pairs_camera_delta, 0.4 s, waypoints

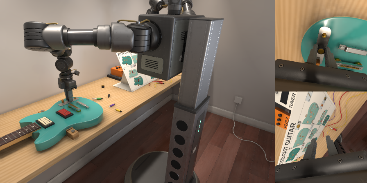R 104 -379 1401, -3 91 42, 100 -1 9, 28. L -398 41 1045, -4 91 42, 79 28 -54, 21. Base. Camera 560, 3 -90 -43

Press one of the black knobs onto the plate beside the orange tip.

R: position x=-3 y=+0 z=+1 rotation rx=-0.1 ry=+0.1 rz=-0.2 | L: position x=+0 y=+9 z=+4 rotation rx=+0.0 ry=+0.2 rz=-0.5 grip=-9 | base forward=+0 left=+0 turn_left=+0.0
